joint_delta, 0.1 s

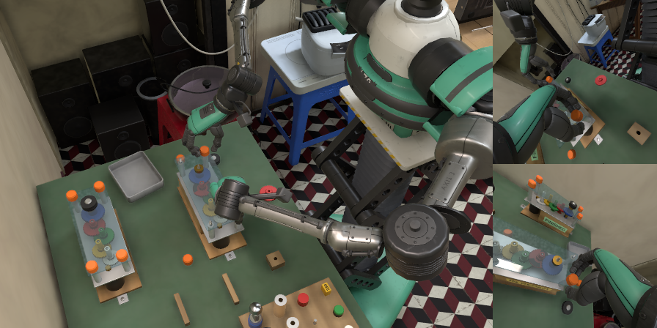R joints 63 58 -83 128 29 -81 88, 425 -165 144, 1 2 -100, 97 -23 0, 27, tips 15 26 124, 23 68 125, 7 68 125, -10 40 66, -21 39 60. L joints 82 38 -97 91 116 -58 -67, 426 39 142, -1 0 -100, 32 95 0, 26, tips 15 -25 124, 23 -66 125, 6 -67 125, -10 -43 56, -22 -42 51. Torso joints 326. Base. Camera 664 627 1085, -26 -58 -77, -91 41 0

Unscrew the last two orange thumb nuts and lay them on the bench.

R477386535441506272716500t500500500i500500500m500500500r500500500l501500500 L496398518365543306240501t500500500i500497500m500499500r500501502l500501501 T499 B500500500
